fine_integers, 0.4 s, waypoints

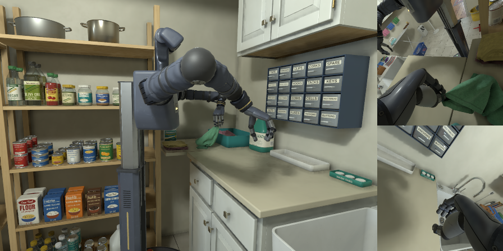R 500 -195 1122, 9 0 -100, 100 1 9, 27, tips 15 26 125, 21 68 125, 4 68 125, -12 68 122, -27 70 110. L 343 474 1082, 3 8 -100, 30 95 8, 0, tips 14 -39 125, 21 -51 126, 4 -50 125, -13 -47 122, -28 -49 109. Base. Camera 288 -1078 1286, -9 99 -13, 100 10 1
49977,-19498,112220,21685,21841,1001,2695,1529,2599,12456,2137,6779,12531,416,6808,12493,-1224,6795,12188,-2742,7046,10953,34275,47393,108239,4700,30902,1281,0,1426,-3923,12502,2091,-5121,12588,448,-4951,12518,-1266,-4733,12180,-2769,-4910,10922,0,0,0

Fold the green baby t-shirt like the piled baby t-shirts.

49974,-19498,112223,21685,21842,1008,2695,1525,2609,12456,2139,6774,12533,419,6813,12490,-1223,6812,12193,-2740,7051,10951,35136,45297,112918,2582,31301,211,0,1659,-5598,11919,2025,-4037,12267,469,-4612,12362,-1264,-4784,12177,-2763,-4961,10918,-4,0,-1
